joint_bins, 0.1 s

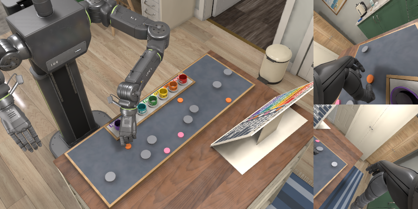R joints -7 120 25 115 101 -61 39, 473 -319 310, 0 0 -100, 100 0 0, 81, tips 13 -10 103, 18 89 104, 3 90 105, -11 90 102, -24 88 86. L joints 82 25 -93 94 66 -51 28, 541 -32 55, -1 0 -100, -66 75 1, 22, tips 13 -16 90, 13 -63 92, 5 -37 61, -8 -34 54, -18 -34 47. Torso joints 727. Camera 1142 -370 1106, -48 40 -78, 67 74 -3

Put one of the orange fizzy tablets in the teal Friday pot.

128 128 128 128 128 128 128 255 128 128 128 128 128 128 128 128 128 128 128 128 128 128 128 127 128 128 128 127 128 128 69 128 128 128 128 128 128 128 128 128 128 128 128 128 128 128 128
